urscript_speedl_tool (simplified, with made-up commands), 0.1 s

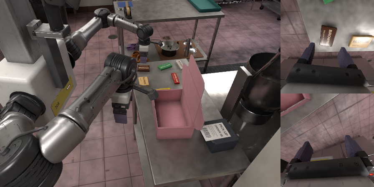R -54 504 458, 0 100 0, -14 0 -99, 94. L 22 688 1052, -4 100 0, -5 0 -100, 68. Base. Camera 778, 0 69 73, 100 0 0

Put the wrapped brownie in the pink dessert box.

right: speedl(in_tool([0.000, 0.000, 0.000, 0.00, 0.00, 0.00]), a=5)
right: rq_move(0)
left: speedl(in_tool([0.013, -0.002, 0.085, 0.00, 0.00, 0.00]), a=5)
left: rq_move(71)
set_base([0.000, 0.000, 0.00])
